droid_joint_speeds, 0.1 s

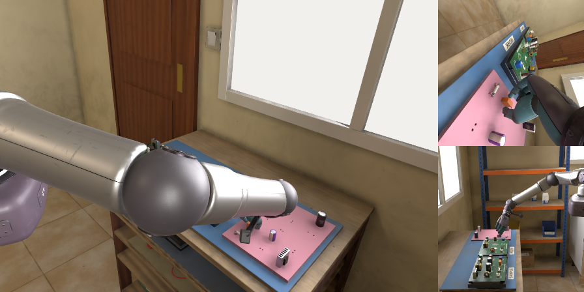R joints 46 96 61 68 -30 47 -132, 625 -1 842, 44 17 -88, -35 94 0, 13, tips 16 27 124, 15 67 126, 6 43 74, -10 41 67, -21 39 59. Torso joints 826. Camera 215 -527 1407, 43 78 -45, 89 -46 6

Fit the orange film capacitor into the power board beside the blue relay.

[0.00, 0.00, 0.00, 0.00, 0.00, 0.00, 0.00, 0.95, 0.000, 0.000, 0.000, 0.005, -0.010, 0.001, 0.000, 0.000, 0.000, 0.000, 0.000, 0.000, 0.000, 0.000, 0.000, 0.000]
